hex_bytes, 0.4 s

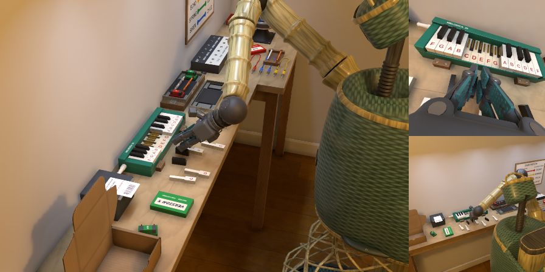R -49 919 1380, -69 68 25, 33 0 94, 10. Camera 973, 2 54 84, 100 -3 0

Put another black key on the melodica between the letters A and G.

B96A0375E8287FD7DEF03
